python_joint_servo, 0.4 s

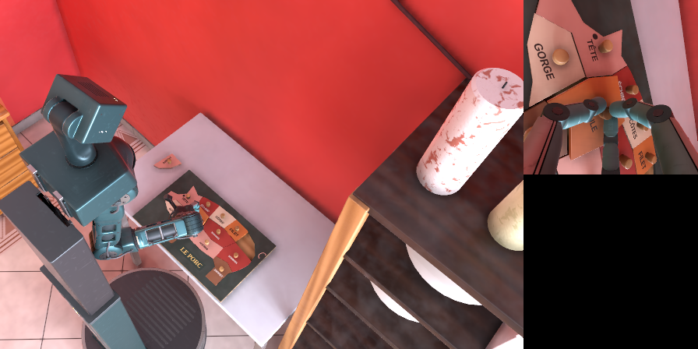R joints 30 -19 115 36 -109 8, 336 2 55, 61 19 -77, 63 -71 32, 9, tips 0 -15 152, 6 4 148, -14 8 152. Torso joints 764. Base. Camera -202 -645 1736, 42 30 -86, 68 -73 8
arm.servo_j([0.526, -0.336, 2.001, 0.623, -1.897, 0.134])
arm.gripper.move(0.009)
arm.move_thumb(0.000, -0.015, 0.152)
arm.move_index(0.006, 0.004, 0.148)
arm.move_middle(-0.014, 0.008, 0.152)
torso.move(0.764)
base.move(0.000, 0.000, 0.000)

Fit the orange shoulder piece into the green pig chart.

arm.servo_j([0.517, -0.341, 1.971, 0.608, -1.857, 0.114])
arm.gripper.move(0.000)
arm.move_thumb(-0.001, -0.004, 0.147)
arm.move_index(0.003, 0.006, 0.148)
arm.move_middle(-0.003, -0.002, 0.145)
